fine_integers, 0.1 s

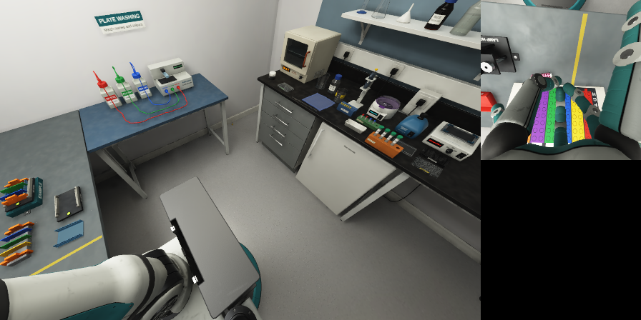R 422 80 1010, 0 1 -100, 76 65 1, 7, tips 0 -11 147, 113 -37 129, 7 9 147, -7 9 147, -112 -37 130. Base. Head -125 52. Camera -102 126 1677, -35 -51 -79, -82 57 0
42159,7973,100975,-13062,-28533,-171,715,0,-1130,14663,11289,-3679,12891,723,916,14661,-739,914,14652,-11232,-3660,12967,0,0,0,-21807,9070

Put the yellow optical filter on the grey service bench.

41944,3240,101806,-13711,-28304,3,666,0,-1189,14677,11279,-3712,12899,646,978,14686,-728,978,14671,-11257,-3677,12941,-1,6,0,-21803,9070
